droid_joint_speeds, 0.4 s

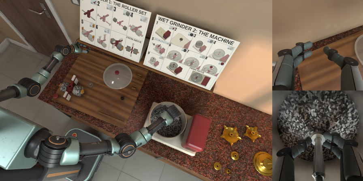R joints 32 46 47 38 -89 15, 480 -642 130, 0 0 -100, 71 -70 0, 25, tips 0 -22 145, 12 21 146, -12 20 146. L joints 38 -6 54 10 -43 61, 782 134 167, 74 -21 -63, -38 -92 -13, 26, tips 0 22 145, 12 -20 146, -12 -21 146. Torso joints 780. Base. Camera 166 -554 1300, 35 15 -92, 40 -92 0

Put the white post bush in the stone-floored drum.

[0.00, 0.00, 0.00, 0.00, 0.00, 0.00, 0.77, 0.000, -0.036, 0.011, 0.000, 0.032, 0.008, 0.000, 0.029, 0.007, 0.00, 0.00, 0.00, 0.00, 0.00, 0.00, 0.80, 0.000, 0.000, 0.000, 0.000, 0.000, 0.000, 0.000, 0.000, 0.000, 0.000, 0.000, 0.000, 0.000]
